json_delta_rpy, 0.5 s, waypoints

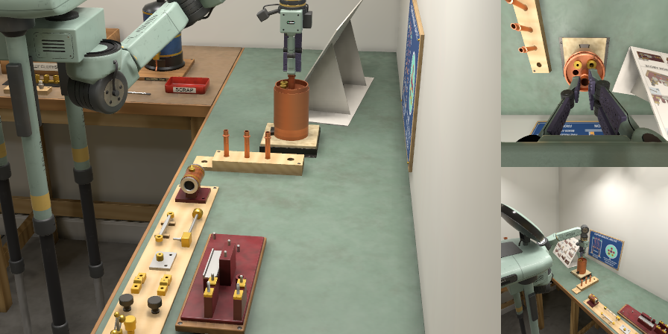R 690 112 207, 0 1 -100, 0 100 1, 13. Camera 852 -1664 783, -13 89 -43, 99 14 -1

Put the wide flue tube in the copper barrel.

{"arm": {"position": {"x": 0.0, "y": -0.4, "z": -26.0}, "grip": 0.00}}
